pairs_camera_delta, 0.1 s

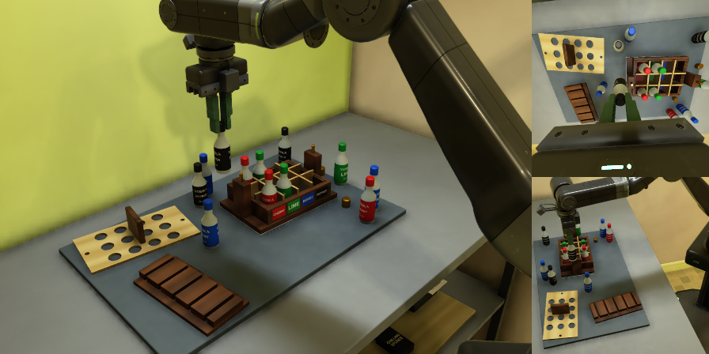R -88 -102 980, 1 88 48, 73 -34 59, 16. Base. Camera 621, -2 -88 -48

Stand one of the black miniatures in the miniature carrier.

position x=+41 y=-34 z=+4 rotation rx=-0.1 ry=+0.1 rz=-0.1 grip=-7 | base forward=+0 left=+0 turn_left=+0.0
